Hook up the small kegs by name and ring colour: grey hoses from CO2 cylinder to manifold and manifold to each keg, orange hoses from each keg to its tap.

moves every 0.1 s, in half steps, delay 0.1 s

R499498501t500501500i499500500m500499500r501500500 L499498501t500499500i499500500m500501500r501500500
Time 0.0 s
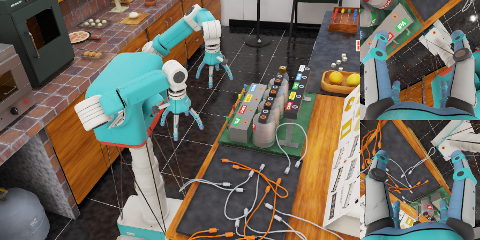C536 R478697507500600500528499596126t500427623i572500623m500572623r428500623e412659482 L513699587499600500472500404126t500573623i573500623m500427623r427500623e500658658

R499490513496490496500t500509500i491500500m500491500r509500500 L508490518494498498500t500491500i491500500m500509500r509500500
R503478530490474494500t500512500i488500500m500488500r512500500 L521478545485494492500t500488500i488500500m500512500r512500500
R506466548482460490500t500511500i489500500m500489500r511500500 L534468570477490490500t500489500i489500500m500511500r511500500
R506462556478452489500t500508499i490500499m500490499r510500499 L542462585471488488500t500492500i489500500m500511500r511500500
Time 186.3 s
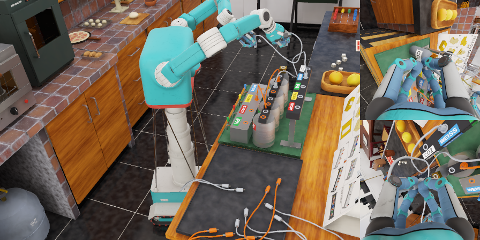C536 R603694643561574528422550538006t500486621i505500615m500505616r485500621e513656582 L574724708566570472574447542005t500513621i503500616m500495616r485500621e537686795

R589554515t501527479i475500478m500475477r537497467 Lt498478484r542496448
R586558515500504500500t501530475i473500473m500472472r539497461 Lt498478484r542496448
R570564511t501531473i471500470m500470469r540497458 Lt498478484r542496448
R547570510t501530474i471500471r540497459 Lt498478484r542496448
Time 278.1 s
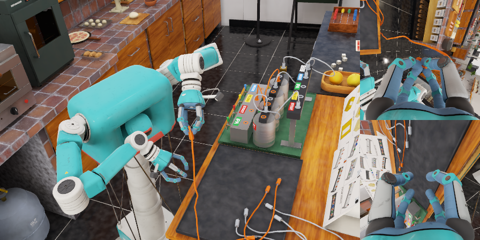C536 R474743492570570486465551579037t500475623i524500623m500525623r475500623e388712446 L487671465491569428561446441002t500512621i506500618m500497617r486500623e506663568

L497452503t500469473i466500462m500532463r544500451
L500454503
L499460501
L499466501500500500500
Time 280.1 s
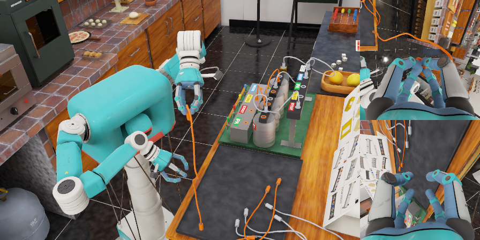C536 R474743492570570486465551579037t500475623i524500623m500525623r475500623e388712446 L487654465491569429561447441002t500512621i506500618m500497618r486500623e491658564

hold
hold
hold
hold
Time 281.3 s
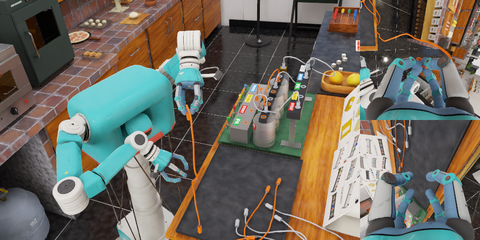C536 R474743492570570486465551579037t500475623i524500623m500525623r475500623e388712446 L487654465491569429561447441002t500512621i506500618m500497618r486500623e491658564

hold
hold
hold
hold
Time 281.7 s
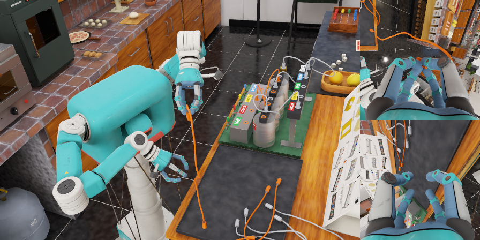C536 R474743492570570486465551579037t500475623i524500623m500525623r475500623e388712446 L487654465491569429561447441002t500512621i506500618m500497618r486500623e491658564

hold
hold
hold
hold
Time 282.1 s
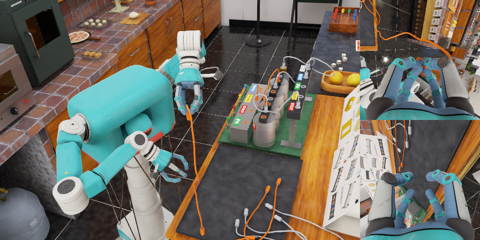C536 R474743492570570486465551579037t500475623i524500623m500525623r475500623e388712446 L487654465491569429561447441002t500512621i506500618m500497618r486500623e491658564

hold
hold
hold
hold
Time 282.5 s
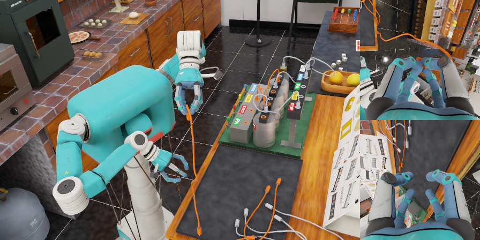C536 R474743492570570486465551579037t500475623i524500623m500525623r475500623e388712446 L487654465491569429561447441002t500512621i506500618m500497618r486500623e491658564

hold
hold
hold
hold
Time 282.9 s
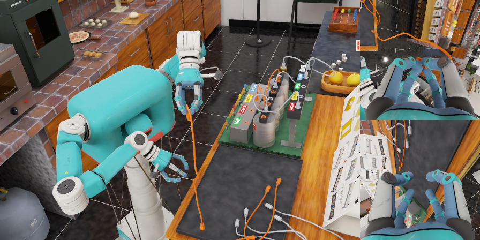C536 R474743492570570486465551579037t500475623i524500623m500525623r475500623e388712446 L487654465491569429561447441002t500512621i506500618m500497618r486500623e491658564

hold
hold
hold
hold
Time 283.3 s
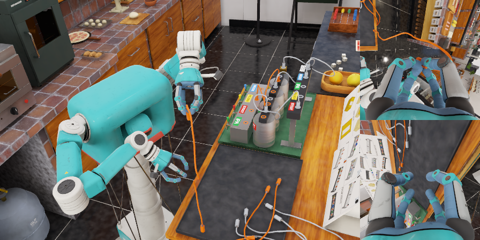C536 R474743492570570486465551579037t500475623i524500623m500525623r475500623e388712446 L487654465491569429561447441002t500512621i506500618m500497618r486500623e491658564

hold
hold
hold
hold
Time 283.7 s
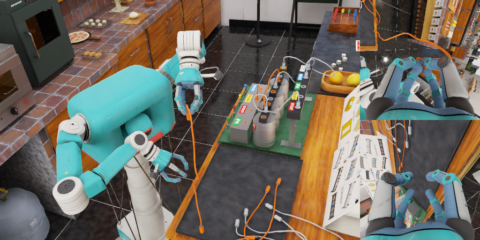C536 R474743492570570486465551579037t500475623i524500623m500525623r475500623e388712446 L487654465491569429561447441002t500512621i506500618m500497618r486500623e491658564

hold
hold
hold
L501496508
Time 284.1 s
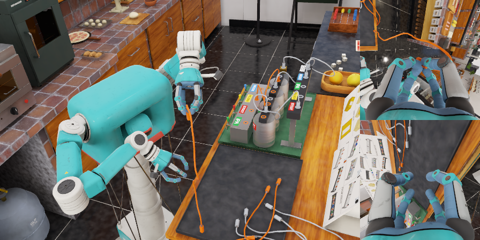C536 R474743492570570486465551579037t500475623i524500623m500525623r475500623e388712446 L487654465491569429561447441002t500512621i506500618m500497618r486500623e491658564

L505496515
L513496525499500499500
L518496534
L522496544
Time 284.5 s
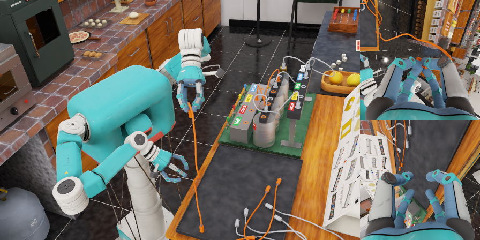C536 R474743491570570487465550579037t500475623i524500623m500525623r475500623e388712446 L490654470492569428561446441002t500512621i506500618m500497618r486500623e500657569

L527496554
L529496561
L532496563
L532498566
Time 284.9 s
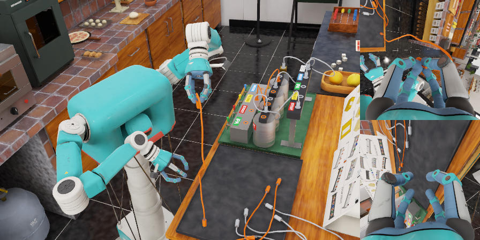C536 R474743492570570487465550579037t500475623i524500623m500525623r475500623e388712446 L496655481491569428561447441002t500512621i506500618m500497618r486500623e510657578

L532502566
L532506560
L529508555500500500500
L523508547
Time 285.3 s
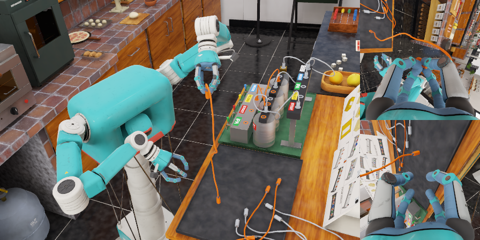C536 R474743492570570487465551579037t500475623i524500623m500525623r475500623e388712446 L503656494491569428561447441002t500512621i506500618m500497618r486500623e521659590

L516508539
L511508526
L507506517
L503504508
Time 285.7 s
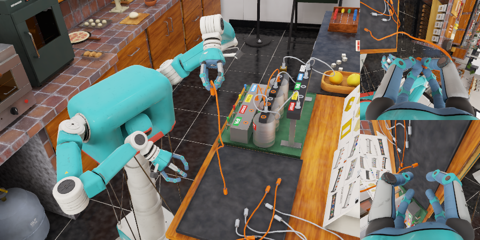C536 R474743492570570486465551579037t500475623i524500623m500525623r475500623e388712446 L507659501491569428561447441002t500512621i506500618m500497618r486500623e526661599

hold
hold
hold
hold
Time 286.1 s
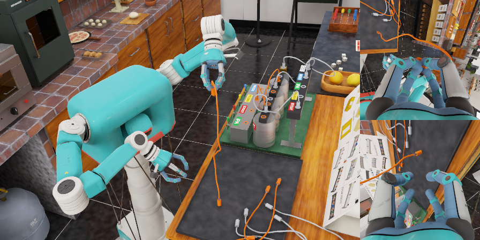C536 R474743492570570486465551579037t500475623i524500623m500525623r475500623e388712446 L508659502491569429561447441002t500512621i506500618m500497618r486500623e527661600

hold
hold
hold
hold
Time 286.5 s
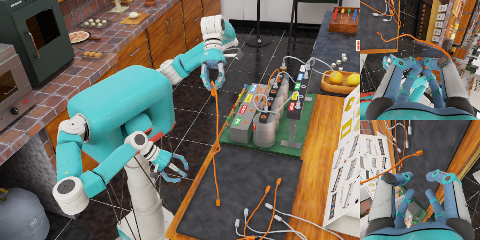C536 R474743492570570486465551579037t500475623i524500623m500525623r475500623e388712446 L508659502491569429561447441002t500512621i506500618m500497618r486500623e527661600

hold
hold
hold
hold
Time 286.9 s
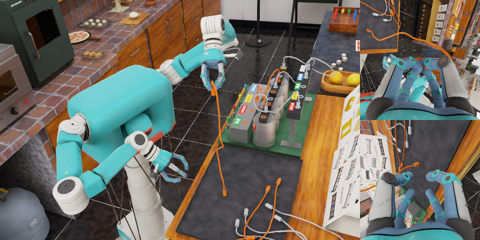C536 R474743492570570486465551579037t500475623i524500623m500525623r475500623e388712446 L508659502491569429561447441002t500512621i506500618m500497618r486500623e527661600

hold
hold
hold
hold
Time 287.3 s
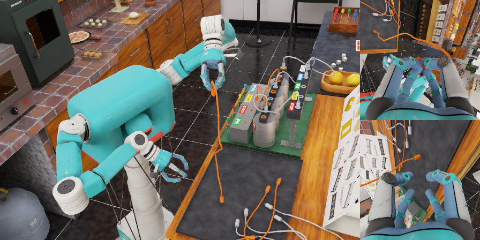C536 R474743492570570486465551579037t500475623i524500623m500525623r475500623e388712446 L508659502491569429561447441002t500512621i506500618m500497618r486500623e527661600

hold
hold
hold
hold
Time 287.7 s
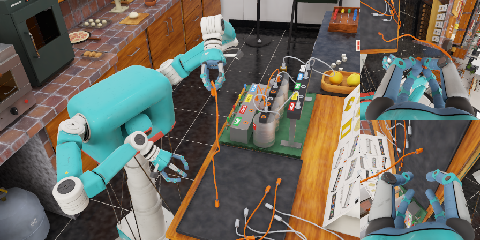C536 R474743492570570486465551579037t500475623i524500623m500525623r475500623e388712446 L508659502491569429561447441002t500512621i506500618m500497618r486500623e527661600

hold
hold
hold
hold
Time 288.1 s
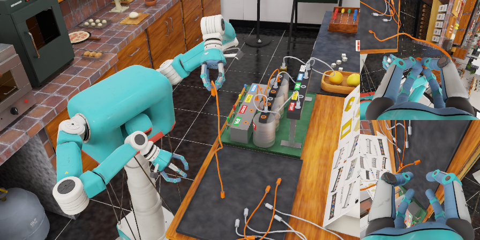C536 R474743492570570486465551579037t500475623i524500623m500525623r475500623e388712446 L508659502491569429561447441002t500512621i506500618m500497618r486500623e527661600

hold
hold
hold
hold
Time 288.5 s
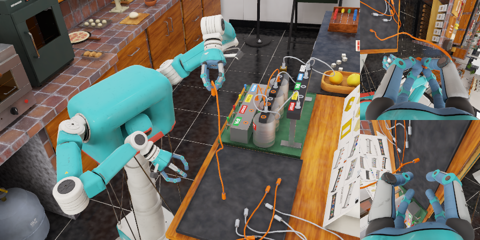C536 R474743492570570486465551579037t500475623i524500623m500525623r475500623e388712446 L508659502491569429561447441002t500512621i506500618m500497618r486500623e527661600

hold
hold
hold
hold
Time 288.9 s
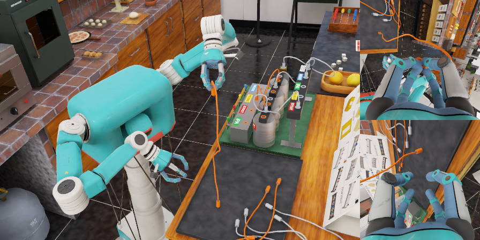C536 R474743492570570486465551579037t500475623i524500623m500525623r475500623e388712446 L508659502491569429561447441002t500512621i506500618m500497618r486500623e527661600

hold
hold
hold
hold
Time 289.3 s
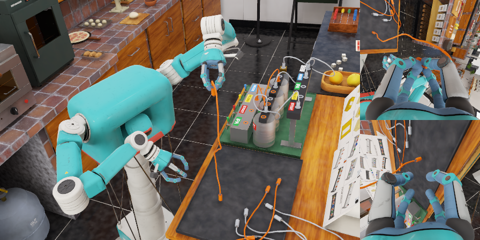C536 R474743492570570486465551579037t500475623i524500623m500525623r475500623e388712446 L508659502491569429561447441002t500512621i506500618m500497618r486500623e527661600

hold
L497500503
L497502503e501498508
L499504501
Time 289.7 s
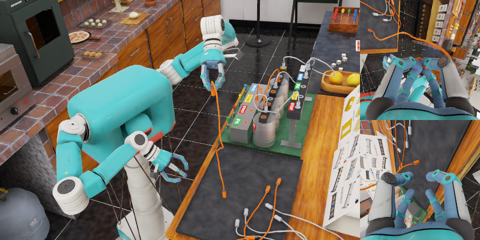C536 R474743492570570487465550579037t500475623i524500623m500525623r475500623e388712446 L508660502491569429561447441002t500512621i506500618m500497618r486500623e527661600

L499504501
hold
hold
hold
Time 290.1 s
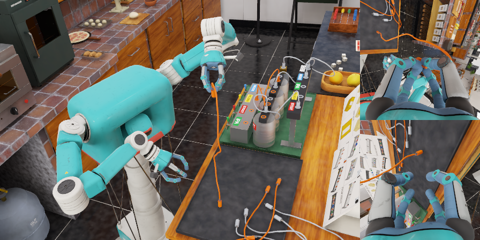C536 R474743492570570487465550579037t500475623i524500623m500525623r475500623e388712446 L508661502491569429561447441002t500512621i506500618m500497618r486500623e527661601

hold
hold
hold
hold
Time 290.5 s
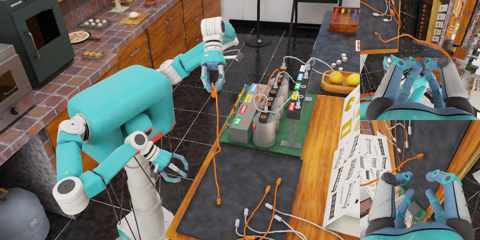C536 R474743492570570486465551579037t500475623i524500623m500525623r475500623e388712446 L508661502491569429561447441002t500512621i506500618m500497618r486500623e527661601

hold
hold
hold
hold
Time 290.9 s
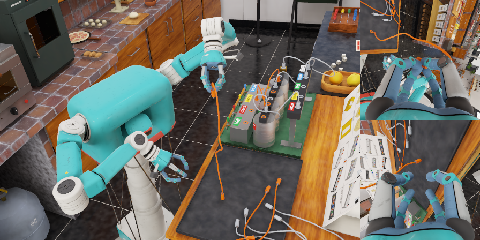C536 R474743492570570486465551579037t500475623i524500623m500525623r475500623e388712446 L508661502491569429561447441002t500512621i506500618m500497618r486500623e527661601

hold
hold
hold
hold
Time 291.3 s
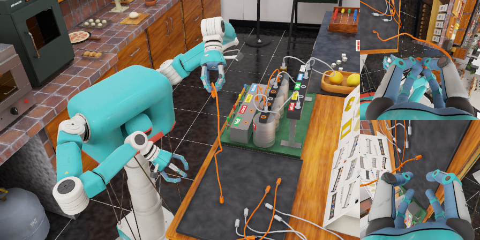C536 R474743492570570486465551579037t500475623i524500623m500525623r475500623e388712446 L508661502491569429561447441002t500512621i506500618m500497618r486500623e527661601

hold
hold
hold
hold
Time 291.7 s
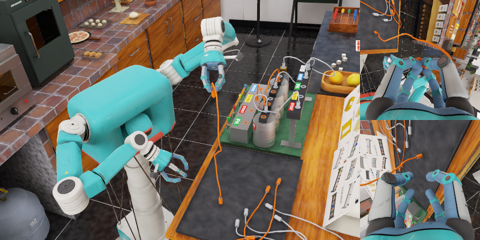C536 R474743492570570486465551579037t500475623i524500623m500525623r475500623e388712446 L508661502491569429561447441002t500512621i506500618m500497618r486500623e527661601

hold
hold
hold
hold
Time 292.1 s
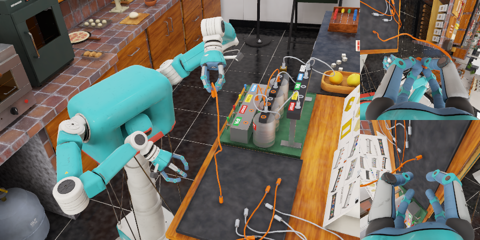C536 R474743492570570486465551579037t500475623i524500623m500525623r475500623e388712446 L508661502491569429561447441002t500512621i506500618m500497618r486500623e527661601

R515516498497500500500e511506502
R534536492496498499500e520520507
R550550488493498499500e529532510
R557560487491498498500
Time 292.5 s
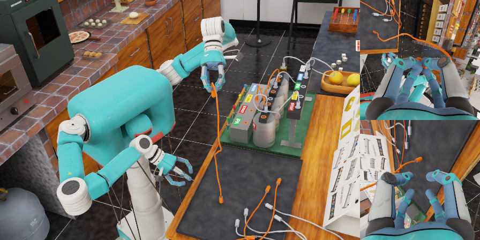C536 R479749490571569485465552578037t500475623i524500623m500525623r475500623e390714446 L508661502491569429561447441002t500512621i506500618m500497618r486500623e527662600

R557562487491496498500
R553558485493496499500
R545546489494498500500
R532532494496498499500
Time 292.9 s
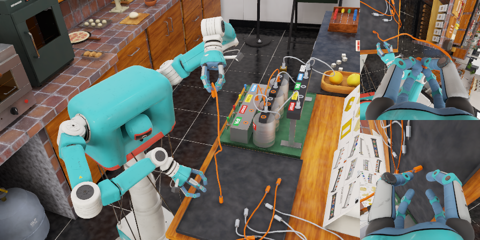C536 R493764486571568483463557573037t500475623i524500623m500525623r475500623e398725451 L508661502491569429561447441002t500512621i506500618m500497618r486500623e527662600

R515516498
hold
hold
hold
hold
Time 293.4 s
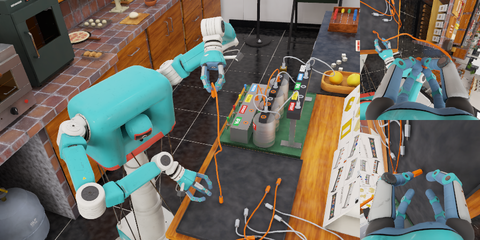C536 R495766486572567483463558572037t500475623i524500623m500525623r475500623e399726451 L508661502491569429561447441002t500512621i506500618m500497618r486500623e527662600

R513516501500498500500e510504506
R527536503499496501500
R534542504500494500500
R536540502500494500500
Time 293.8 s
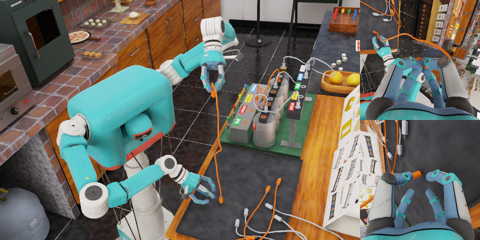C536 R499771486572568484461558571037t500475623i524500623m500525623r475500623e402728453 L508661502491569429561447441002t500512621i506500618m500497618r486500623e527662601

R530524500 Lr537501468
R521504500
R510498501
hold
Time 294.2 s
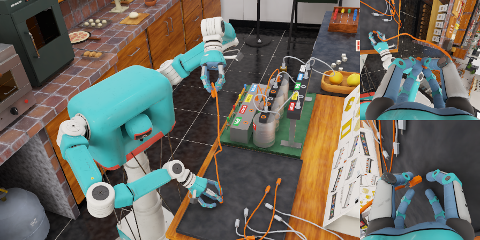C536 R505776486572568485460558571036t500475623i524500623m500524623r475500623e406731456 L508661502491569429561447441002t500512621i506500618m500497618r486500623e527662601

R500496500
hold
Rt500504500i496500500m500497501r505500500
R501498501t500512500i489500500m500489500r512500500
R504498501t500512500i488500500m500488500r512500500
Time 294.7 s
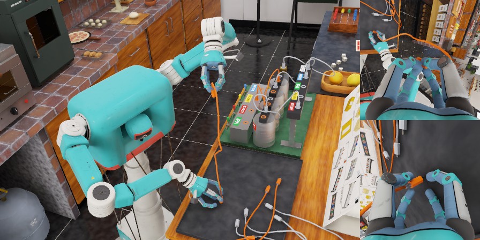C536 R505776486572568485460558571033t500477623i523500623m500523623r477500623e406731456 L508661502491569429561447441002t500512621i506500618m500497618r486500623e527662601

R504496501t500505498i493500497m500492497r508500497
R504496501t500516490i477500485m500477485r525500484
Rt500527479i466500469m500465469r539500466
Rt500532473i465500464m500465463r541500457
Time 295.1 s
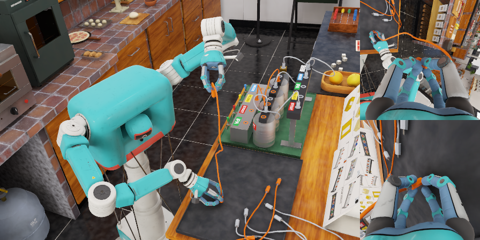C536 R506776486572568485460558571008t500485622i507500617m500506617r485500622e407731457 L508661502491569429561447441002t500512621i506500618m500497618r486500623e527662601

Rt500532473i469500468m500470469r541500457
R499498501
hold
hold
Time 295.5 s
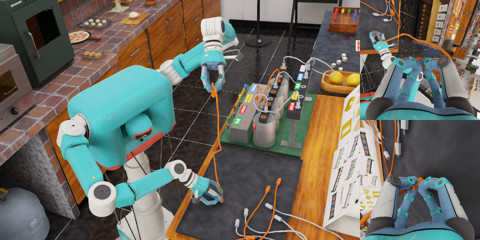C536 R506776486572568485460558571005t500485621i505500616m500504616r487500621e407731457 L508661502491569429561447441002t500512621i506500618m500497618r486500623e527662601

hold
hold
R499470501e502476494 L504510504501498499500
R499440499501502501500 L509526505505498497500
R499414486503508503500 L515536508507498495500
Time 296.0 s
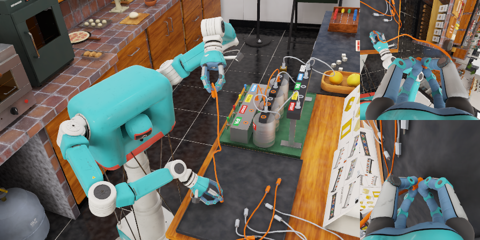C536 R506772486572568485460558571005t500485621i505500616m500504616r487500621e407726456 L508663502492570429561447441002t500512621i506500618m500497618r486500623e528662601

R497402470504514504500 L516542509508496494500
R496394456506518505500e495432488 L519550509511496494500
R497394446507522507500e495430490 L520556510512496495500
R497394444507524507500e497432495 L522558509512494495500
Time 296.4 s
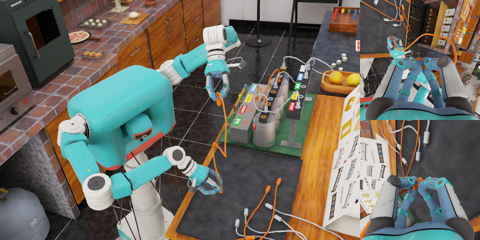C536 R506751478568571480466554577005t500485621i505500616m500504616r487500621e407712453 L513674504497576435560449439002t500512621i506500618m500497618r486500623e530665603

R497394444506526505500 L523560510514494494500
R498394442506526505500 L522558509512496492500
R497394444506526505500 L520558510512496492500
R497394444504526504500 L523560510512494495500
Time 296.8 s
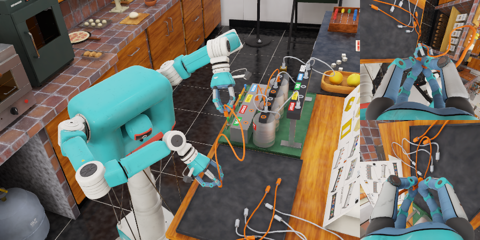C536 R505728465560575472480548585005t500486621i505500616m500504616r487500621e408699454 L518688506503582442560452436002t500512621i506500618m500497618r486500623e533669604

R495394442504526504500 L523558510512494495500
R495394442504526504500 L522556509511496494500
R497396444503528503500 L519550509511496494500
R498400448503526503500 L516544509510496495500e504506498
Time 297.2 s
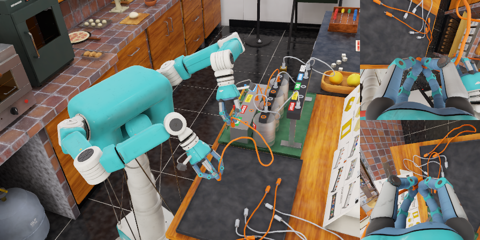C536 R504705452551578464496544590005t500486621i505500616m500504616r487500621e411686459 L524701508509586450561456434002t500512621i506500618m500497618r486500623e535673603

R497408452503524503500 L513536506508498497500
R496426462500518503500 L510528506505498497500
R498446472499514501500 L507522507505498497500
R498470485 L503510503
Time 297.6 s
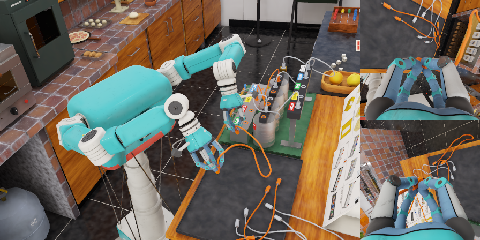C536 R504688442543580458509542590005t500486621i505500616m500504616r487500621e416676467 L527709509512589455561458433002t500512621i506500618m500497618r486500623e535674603

hold
hold
hold
Lr537501468
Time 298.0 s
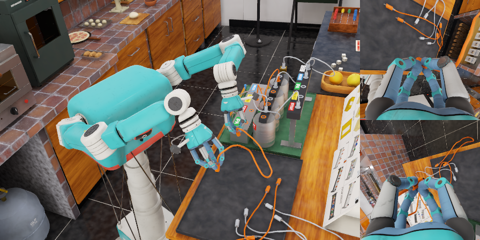C536 R503686441542580457511542590005t500486621i505500616m500504616r487500621e416676467 L527711509513589456561458433002t500512621i506500618m500497618r486500623e535674603

R499496501 Lr537501468
Lr537501468
Rr540499458 Lr537501468
Rr540499458 Lr537501468
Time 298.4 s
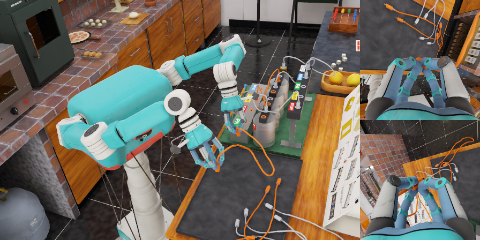C536 R503686441543580457511542590005t500486621i505500616m500504616r487500621e416676467 L527710509513589456561458433002t500512621i506500618m500497618r486500623e535674603

Rr540499458 Lr537501468
Rr540499458 Lr537501468
Rr540499458 Lr537501468 B498500503
Rr540499458 Lr537501468 B489500514
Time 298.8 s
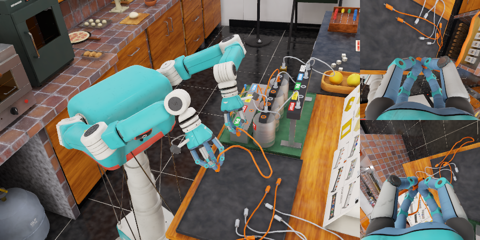C536 R503686441543580457511542590005t500486621i505500616m500504616r487500621e416676468 L527710509513589456561458433002t500512621i506500618m500497618r486500623e535674603

Rr540499458 Lr537501468 B477500531
R494490510r540498458 L494492510r537501468 B466499551
R497490513r540498458 L495492512r537501468 B457499566
Rt501531473r540498458 Lr537501468 B451499576
